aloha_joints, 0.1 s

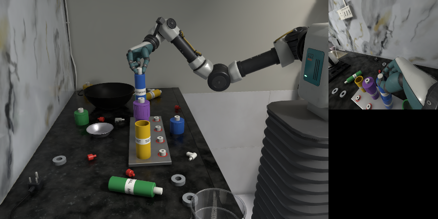R joints 58 20 83 63 -92 23, 636 -193 260, -7 73 -68, 98 17 8, 3, tips 19 35 124, 16 60 125, 7 45 63, -10 43 56, -22 41 51. Torso joints 323. Base. Camera 653 802 503, -10 -92 -37, -99 11 0
[1.011, 0.343, 1.445, 1.097, -1.610, 0.405, 0.03, 0.019, 0.035, 0.124, 0.016, 0.060, 0.125, 0.007, 0.045, 0.063, -0.010, 0.043, 0.056, -0.022, 0.041, 0.051, 0.323, 0.000, 0.000, 0.000]

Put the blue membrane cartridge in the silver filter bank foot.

[0.965, 0.342, 1.446, 1.094, -1.580, 0.377, 0.00, 0.021, 0.069, 0.106, 0.023, 0.025, 0.106, 0.007, 0.045, 0.063, -0.010, 0.042, 0.056, -0.021, 0.041, 0.051, 0.322, 0.000, 0.000, 0.000]
